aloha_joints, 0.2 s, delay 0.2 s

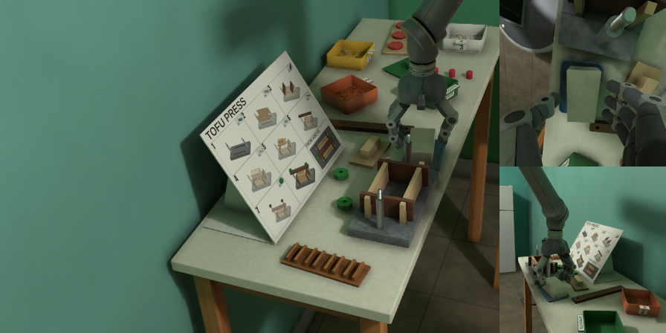R joints 23 36 -2 110 -8 39 -54, 526 -219 64, 0 0 -100, 96 29 0, 79, tips 0 -52 176, 30 49 178, 0 51 178, -30 50 178. Torso joints 852. Base. Camera -20 1197 1015, 51 -66 -55, -83 -54 -12
[0.410, 0.636, -0.037, 1.914, -0.133, 0.683, -0.949, 0.52, 0.000, -0.052, 0.176, 0.030, 0.049, 0.178, 0.000, 0.051, 0.178, -0.030, 0.050, 0.178, 0.852, 0.000, 0.000, 0.000]

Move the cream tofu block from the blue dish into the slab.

[0.411, 0.653, -0.035, 1.913, -0.127, 0.663, -0.944, 0.52, 0.000, -0.053, 0.176, 0.030, 0.049, 0.178, 0.000, 0.051, 0.178, -0.030, 0.049, 0.178, 0.852, 0.000, 0.000, 0.000]
